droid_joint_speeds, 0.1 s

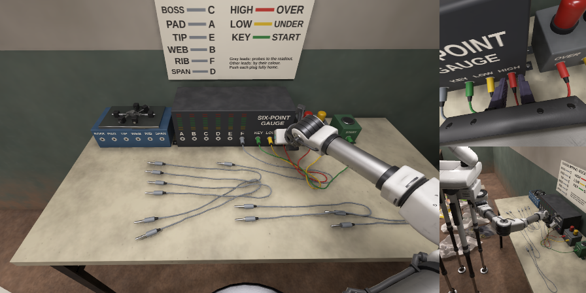R joints 58 93 -97 106 -114 48 38, 866 -1 852, 62 21 -75, 34 -94 2, 23. Torso joints 572. Base. Head 20 44. Camera 248 28 1368, 68 24 -69, 34 -94 0

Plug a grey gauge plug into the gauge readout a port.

[0.12, 0.06, 0.07, 0.17, 0.07, -0.01, -0.06, 0.80, 0.001, 0.000, 0.000, 0.00, 0.00, 0.00]
